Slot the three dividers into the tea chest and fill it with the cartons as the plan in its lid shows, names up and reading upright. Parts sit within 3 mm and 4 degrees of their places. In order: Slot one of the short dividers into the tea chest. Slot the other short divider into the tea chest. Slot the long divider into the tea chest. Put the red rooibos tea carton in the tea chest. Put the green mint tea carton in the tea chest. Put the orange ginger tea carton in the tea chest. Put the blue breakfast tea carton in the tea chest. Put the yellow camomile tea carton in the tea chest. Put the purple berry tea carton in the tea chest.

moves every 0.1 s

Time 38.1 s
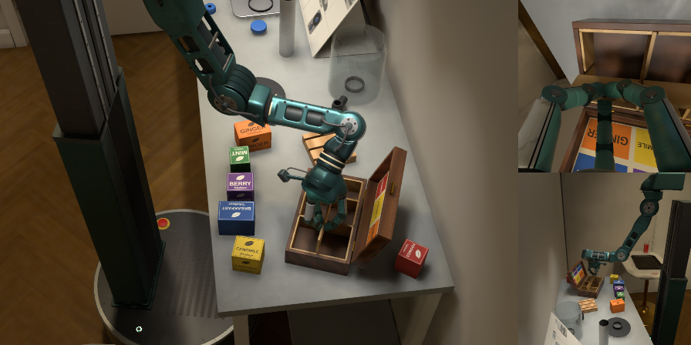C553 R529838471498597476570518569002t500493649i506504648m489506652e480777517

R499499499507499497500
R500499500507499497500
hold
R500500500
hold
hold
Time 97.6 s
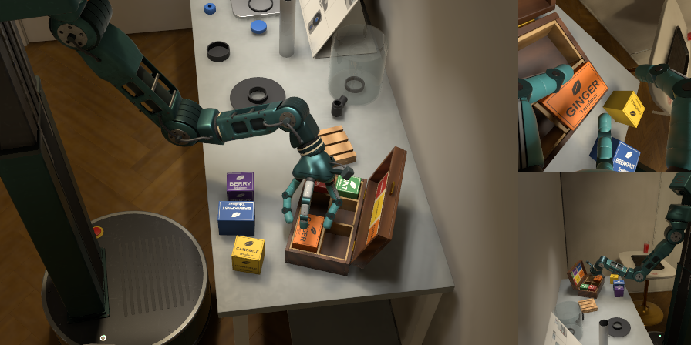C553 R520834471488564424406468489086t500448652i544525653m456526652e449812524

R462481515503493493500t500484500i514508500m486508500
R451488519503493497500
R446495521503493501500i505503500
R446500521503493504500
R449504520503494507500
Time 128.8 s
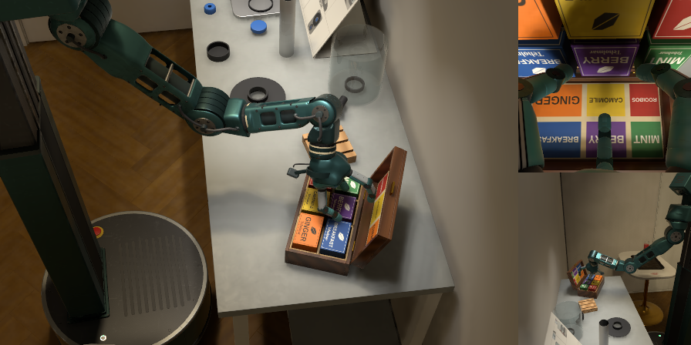C553 R547838487550586487564474572082t500450653i543525653m458524652e466798520

R492481501498500496500
R487476500496500492500
R484468500493499489500
R483464499491499487500
R486467498491499488500
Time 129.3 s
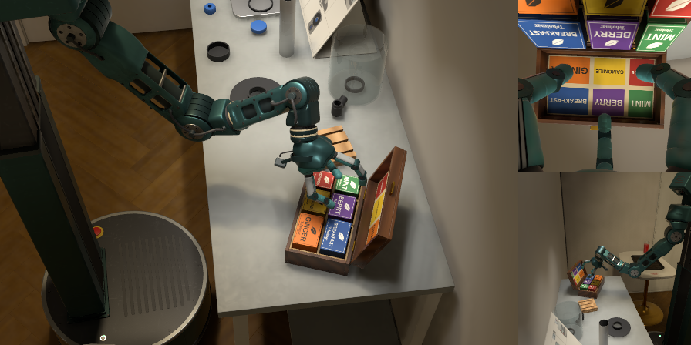C553 R540822487563575479559472576083t500450653i543525653m457525652e458806522

R489473498493499490500
R493481499495500493500
R496488499497500496500
R499494500498500498500
R500498500
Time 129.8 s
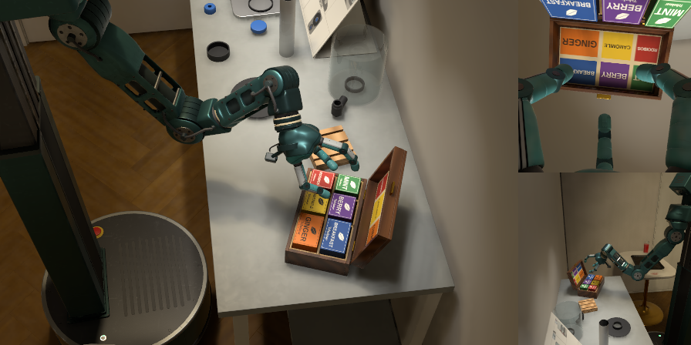C553 R537813487571565474555472579083t500450653i543525653m457525652e453809524

hold
hold
hold
hold
hold
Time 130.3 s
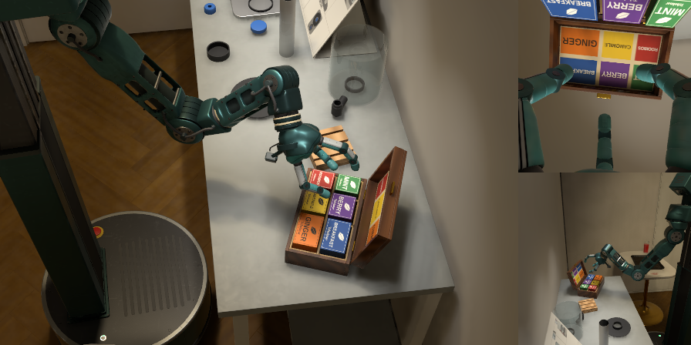C553 R537813487571565473555472579083t500450653i543525653m457525652e453809524

hold
hold
hold
hold
hold
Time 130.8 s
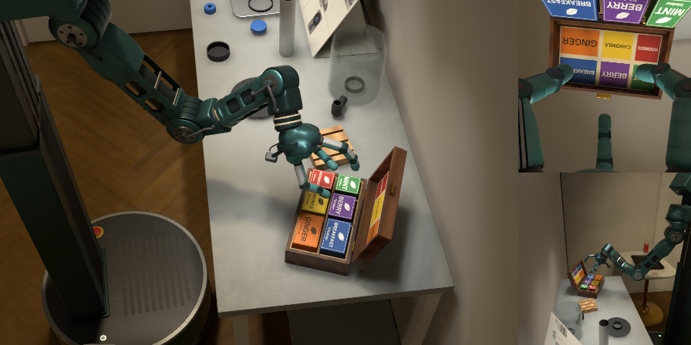C553 R537813487571565473555472579083t500450653i543525653m457525652e453809524

done
